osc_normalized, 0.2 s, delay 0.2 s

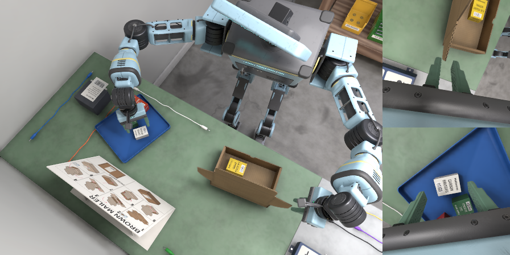R 547 -417 93, 12 11 -99, 68 -73 -1, 78. L 642 267 226, -4 -40 -92, -100 -2 6, 20. Base. Camera 908 50 1232, -36 -20 -91, -40 92 -5

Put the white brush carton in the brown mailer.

[-0.002, -0.005, -0.104, 0.004, 0.000, 0.010, -0.42, 0.000, 0.000, 0.000, 0.000, 0.000, 0.000, 0.64, 0.000, 0.000, 0.000]
